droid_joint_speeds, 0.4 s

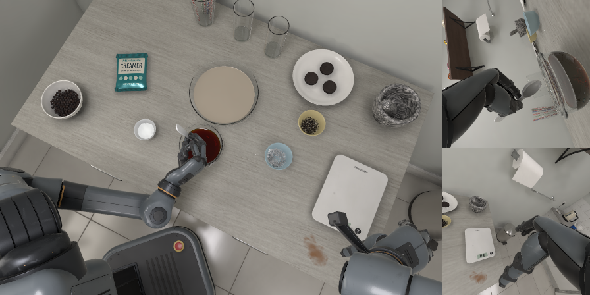R joints 92 45 -67 84 -113 80 -121, 618 3 406, 0 0 -100, 100 0 0, 96, tips 17 -13 122, 29 106 123, 6 107 125, -18 107 121. L joints -34 33 -28 108 -89 -71 48, 351 377 134, 22 96 -17, -95 17 -26, 0, tips 17 -40 123, 24 -55 124, 6 -53 123, -14 -43 57. Torso joints 716. Camera 364 108 1053, 6 23 -97, 95 -32 -1

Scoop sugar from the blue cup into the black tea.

[0.00, 0.00, 0.00, 0.00, 0.00, 0.00, 0.00, 0.00, 0.000, 0.000, 0.000, 0.000, 0.000, 0.000, 0.000, 0.000, 0.000, 0.000, 0.000, 0.000, 0.01, 0.01, -0.01, -0.06, -0.10, -0.06, 0.15, 1.00, 0.000, 0.000, 0.000, 0.000, 0.000, 0.000, 0.000, 0.000, 0.000, 0.000, 0.000, 0.000, 0.000]
